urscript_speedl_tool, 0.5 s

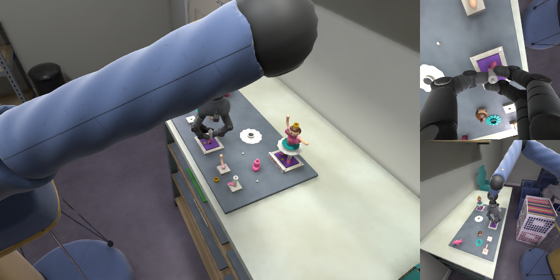R 11 706 760, -5 100 -1, -100 -5 -4, 0, tips 0 -12 159, 15 15 162, -15 0 156. Camera 764, 1 69 72, 100 -1 0

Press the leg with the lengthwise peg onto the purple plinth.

speedl(in_tool([0.000, 0.001, 0.018, -0.03, 0.00, 0.00]), a=5)
rq_move(255)
set_thumb([0.000, 0.000, 0.002])
set_index([0.000, 0.000, 0.000])
set_middle([0.000, 0.000, 0.000])
